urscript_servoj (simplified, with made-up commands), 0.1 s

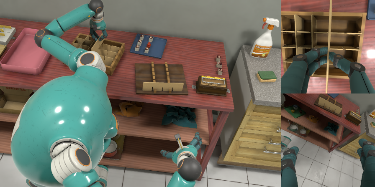R joints 68 52 -15 116 104 -80 36, 439 -54 1027, -2 80 -60, 86 32 40, 126, tips 0 -75 146, 12 74 147, -12 74 147. L joints -54 37 90 118 -96 104 -47, -11 646 965, -1 20 -98, 98 -20 -5, 0, tips 0 8 144, 12 -6 146, -12 -6 146. Torso joints 412. Base. Camera 282 -751 1998, -2 70 -72, 99 9 7
right: servoj([1.1830, 0.9157, -0.2560, 2.0302, 1.8073, -1.4034, 0.6341])
right: rq_move(0)
right: set_thumb([0.000, -0.075, 0.146])
right: set_index([0.012, 0.074, 0.147])
right: set_middle([-0.012, 0.074, 0.147])
left: servoj([-0.9338, 0.6501, 1.5751, 2.0635, -1.6840, 1.8153, -0.8228])
left: rq_move(255)
left: set_thumb([0.000, 0.008, 0.144])
left: set_index([0.012, -0.006, 0.146])
left: set_middle([-0.012, -0.006, 0.146])
set_torso([0.412])
set_base([0.000, 0.000, 0.0000])

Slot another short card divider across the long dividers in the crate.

left: servoj([-0.9294, 0.6412, 1.5654, 2.0674, -1.6935, 1.8089, -0.8238])
left: rq_move(254)
left: set_thumb([0.000, -0.014, 0.131])
left: set_index([0.012, 0.011, 0.137])
left: set_middle([-0.012, 0.012, 0.137])
set_base([0.000, 0.000, 0.0001])
